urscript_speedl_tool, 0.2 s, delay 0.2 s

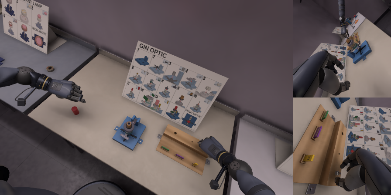R 377 708 213, 35 88 32, -68 0 74, 14, tips 15 26 125, 15 67 125, 6 43 74, -10 40 66, -22 39 60. L -246 616 385, 47 87 15, -86 41 31, 22, tips 15 -22 124, 15 -72 125, 7 -44 74, -10 -40 66, -22 -40 59. Camera 1647, 10 82 57, 99 -12 0

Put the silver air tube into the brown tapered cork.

speedl(in_tool([0.001, 0.000, 0.008, 0.00, 0.00, 0.00]), a=5) # right
rq_move(217) # right
set_thumb([0.000, 0.000, 0.000]) # right
set_index([0.000, 0.000, 0.000]) # right
set_middle([0.000, 0.000, 0.000]) # right
set_ring([0.000, 0.000, 0.000]) # right
set_little([0.000, 0.000, 0.000]) # right
speedl(in_tool([0.000, 0.000, 0.000, 0.00, 0.00, 0.00]), a=5) # left
rq_move(197) # left
set_thumb([0.000, 0.000, 0.000]) # left
set_index([0.000, 0.000, 0.000]) # left
set_middle([0.000, 0.000, 0.000]) # left
set_ring([0.000, 0.000, 0.000]) # left
set_little([0.000, 0.000, 0.000]) # left
